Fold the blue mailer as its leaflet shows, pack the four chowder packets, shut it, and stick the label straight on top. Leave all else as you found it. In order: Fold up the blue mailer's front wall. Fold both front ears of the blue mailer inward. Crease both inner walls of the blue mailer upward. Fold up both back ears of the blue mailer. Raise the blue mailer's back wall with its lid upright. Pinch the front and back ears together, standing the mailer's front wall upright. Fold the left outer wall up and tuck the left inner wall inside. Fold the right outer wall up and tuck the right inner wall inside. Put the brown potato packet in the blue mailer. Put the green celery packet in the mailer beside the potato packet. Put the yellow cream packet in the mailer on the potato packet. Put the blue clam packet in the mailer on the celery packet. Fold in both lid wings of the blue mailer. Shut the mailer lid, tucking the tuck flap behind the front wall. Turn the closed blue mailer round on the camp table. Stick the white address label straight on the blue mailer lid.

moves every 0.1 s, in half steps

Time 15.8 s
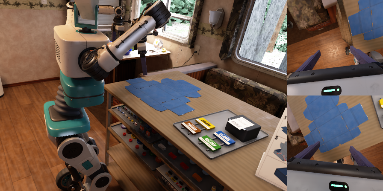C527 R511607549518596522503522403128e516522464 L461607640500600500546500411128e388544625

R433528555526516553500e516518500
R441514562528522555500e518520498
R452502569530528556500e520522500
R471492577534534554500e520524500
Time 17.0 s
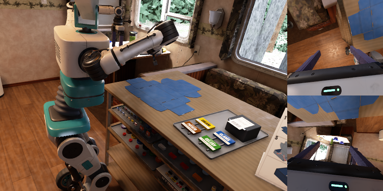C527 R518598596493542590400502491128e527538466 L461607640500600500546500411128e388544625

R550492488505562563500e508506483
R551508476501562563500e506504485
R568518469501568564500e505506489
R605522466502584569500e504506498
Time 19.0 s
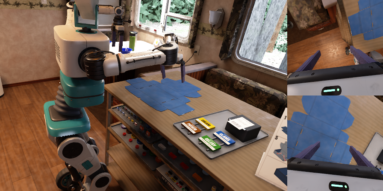C527 R561624557524596511576488436128e533563475 L461607640500600500546500411128e388544625

R481514490502530520500e502522504
R485510492502524516500e502518500
R489510493500518514500
R494506495499512508500
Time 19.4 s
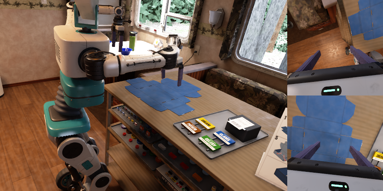C527 R558627555512599509563499422128e533567475 L461607640500600500546500411128e388544625

R496502500500504504500
R498500500
R500500498500500500500
hold
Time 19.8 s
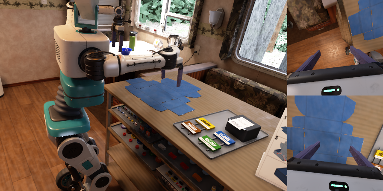C527 R557627554511599508561500421128e533567476 L461607640500600500546500411128e388544625

hold
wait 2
L496504502498498500500
L489508505496496498500
L483510506496496496500e480514500
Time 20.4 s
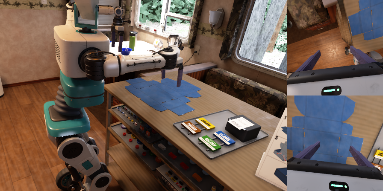C527 R557627554511599508561500421128e533567476 L460607641501600499547498412128e387546626

L481512506496496496500e476516499
R500500500 L479516506492496495500e474526501
L477524503491496495500e473534503
L480530500491494495500e472540503
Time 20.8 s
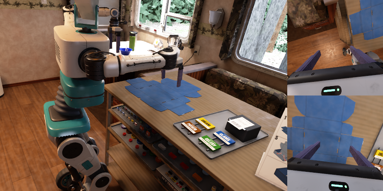C527 R557627554511599508561500421128e533567476 L456611642505600493550492414128e381551626

L485534494489496493500e475544503
L489540487485498492500e477552503
L496544479485500490500e481558504
L505546470483504490500e489562505
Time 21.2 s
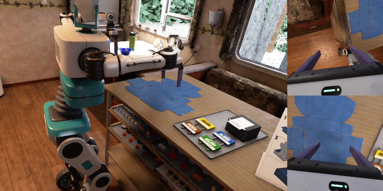C527 R557627554511599508561500421128e533567476 L454620639512598483550480416128e375563626

L519546460481508490500e499560506
L530548449481512490500e504512502
L541546440483516488500e516452502
R500500500 L552538429483520488500
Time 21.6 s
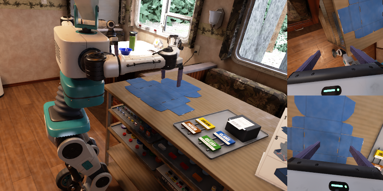C527 R557627554511599508561500421128e533567476 L460630628517593468540464416128e376565627

R500500500 L678264476524526412500e505388476
L687228481511516385500e468464478
L537602369479538512500
R498498502 L476750334480550568500e683456535
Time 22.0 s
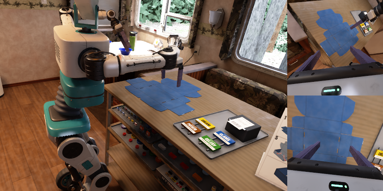C527 R557627554511599509561500421128e533567476 L484605619550579465510454412128e378553625

R504504504 L499744315488562567500
L536654293494572538500
L554588287498576516500
L559534313504570500500
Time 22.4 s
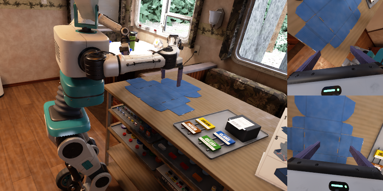C527 R557627555511599508561500421128e533567476 L489633590512587452488454412128e412544628

L546490378511552491500
L532472415517542488500
L525478424519540490500
L522484434521538490500
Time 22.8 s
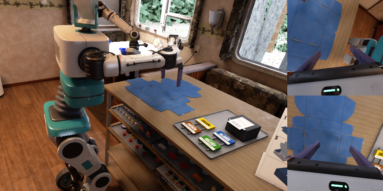C527 R557627555511599508561500421128e533567476 L496630567501592461455466418128e432537619

L514488445523536493500e550494471
L507492457525532493500e542542503
L506494468523526493500
L504496478523524495500
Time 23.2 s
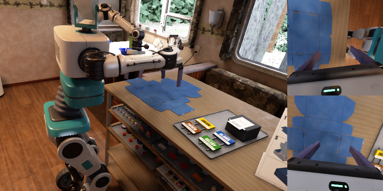C527 R557627555511599508561500421128e533567476 L498628557499598479434483427128e443542616

L504496482523522497500
L505498489521518496500
Re502482496 L503496490520514500500e568654488
Re505472494 L503498490519512506500e583652479
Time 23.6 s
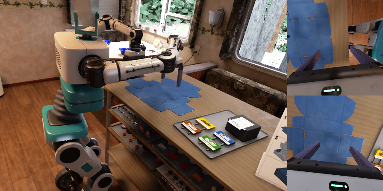C527 R557627554511599508561500421128e533571476 L498628555503599489425495434128e446557618

Re507468493 L507498491523512507500e583612477
Re507470493 L505500491525514507500e592648472
Re507470493 Le592640472
Re507470493 Le590634472
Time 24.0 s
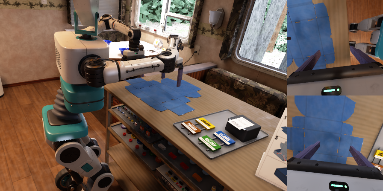C527 R557627554511599508561500421128e533571476 L498627555506600492421500438128e446556618

Re507470493 Le589632474
Re507470493 L510500487e589628474
Re507470493 Le589626474
Re507470493 Le588626474
Re507470493 Le588624474
Re507470493 Le588624474
Re507470493
Re507470493
L500500500500500500500
L500500504
L501498512502498500500
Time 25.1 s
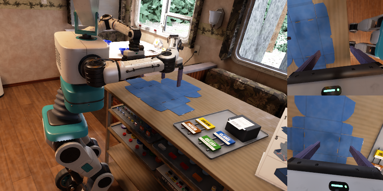C527 R557627554511599508561500421128e533571476 L498627556506600492422500438128e445557618

L500498520506496499500
L499496528508496499500e486482500
L498494536508494499500e480478502
L497492544508492499500e477478503
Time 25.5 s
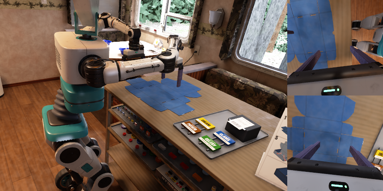C527 R557627554511599508561500421128e533571476 L498626562507600497424503435128e442553618

L496490554510492499500e473476505
L495488560512490499500e470474503
L491484565514488500500e466472502
L488480573514488498500e459472503
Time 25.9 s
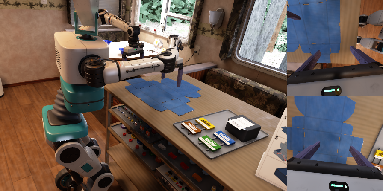C527 R557627554511599508561500421128e533571476 L496624575507600506429510430128e435548619

L483478577514486498500e453470503
L479476580514484498500e450470500
L474472584514482498500e446472500
L468470585514480500500e442474499
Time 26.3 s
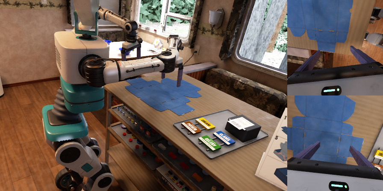C527 R557627554511599508561500421128e533571476 L492618592508598518438519424128e424542620

L462470584512480499500e438478497
L456470584510478497500e434482499
L449470581508478497500e430486498
L445472576506478497500e430490496
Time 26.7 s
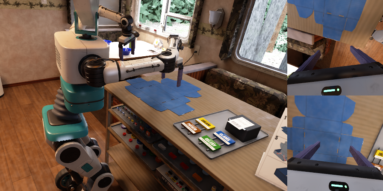C527 R557627555511599508561500421128e533571476 L482612611506596526452526416128e408538620

L442476570504478496500e430498496
L438482563502478498500e428504494
L435488555500478498500e430512494
L438492547496480496500e430518496
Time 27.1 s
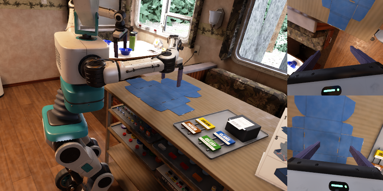C527 R557627554511599508561500421128e533571476 L469607625505596527467527410128e392540620

L439498539494482495500e434524497
L442506530492484495500e438532497
L449514520489486495500e444538500
L456520513486490496500e452542501
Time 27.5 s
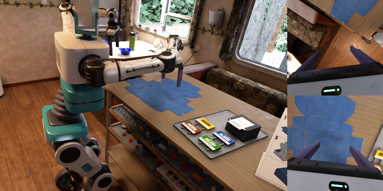C527 R557627554511599508561500421128e533571476 L457609632507598521480522405128e377548620

L463526504486492496500e460546501
L472528495485496494500e465552504
L481530488485500494500
L490532481484504496500e483554510
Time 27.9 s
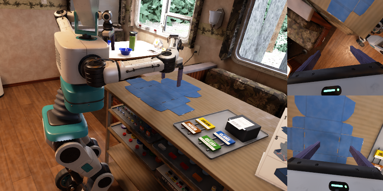C527 R557627554511599508561500421128e533571476 L451615631511599509483511402128e369560621

L499532476484506496500e493556511
L507530471485510494500e499556512
L514528465484512496500e508554515
L518524462486516496500e518548518
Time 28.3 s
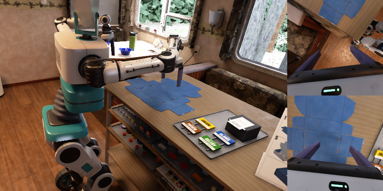C527 R557627554511599508561500421128e533571476 L452621625515599496476500403128e369571623

L523522460488518497500
L527516459490520497500
L527516459492520499500
L529510461496522500500e538532518
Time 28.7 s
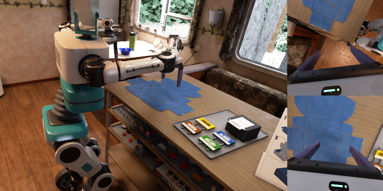C527 R557627554511599508561500421128e533571476 L457625616515598486462493408128e375580627

L527506461498522500500e538520516
Re498504498 L524504462498522500500e538512516
L522502466500524500500e539506512
L524492466502526502500e547496515
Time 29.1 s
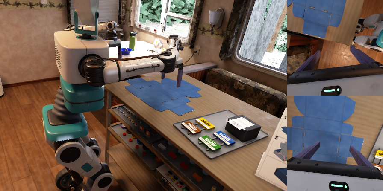C527 R557628554511599508561500421128e533571476 L463627608512598483447492416128e383584630

Re498500502 L519492470506522503500e543488513
L515498476506520503500e537490508
L512492479508520503500e537486508
Re500502500 L510492481508518503500e534482506
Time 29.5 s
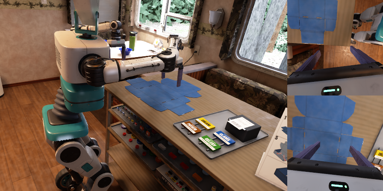C527 R557627555511599508561500421128e533570476 L466625602508599486434495425128e393581633

L508496485508516503500e528484503
L507494491508514503500e528484503
L505494492508512503500e524480503
Re500504500 L503496494508512503500e520480502
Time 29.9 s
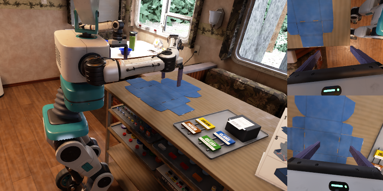C527 R557627555511599508561500421128e533570476 L468624600504600492426497433128e399577633

L502498496508510503500
L504494498508508503500e518486500
L502494498506508503500
L500496498506506503500
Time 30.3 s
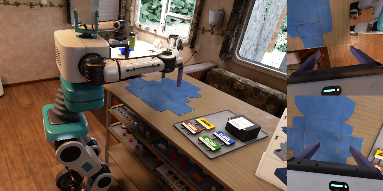C527 R557627554511599508561500421128e533571476 L468623599501600497422499438128e402574633

L500498500504504502500e508488499
Le502488498
L500498500502502500500
hold
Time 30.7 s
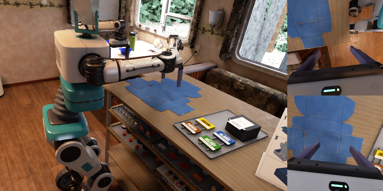C527 R557627554511599508561500421128e533571476 L468623599500600500420500440128e404572633

hold
R500522504 L510510481500498500460
R499550508 L522520462500498500460
R501576512 L537530444500500500460
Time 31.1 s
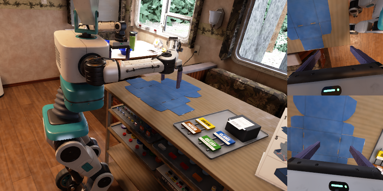C527 R557632555511599508561500421128e533574477 L471625595500600500420500439128e408572633

R500590514 L546536431
R499590512 L549540423
R499580508 L549540421498498500460e591502480
R500562504 L549540421498498500460e589502474
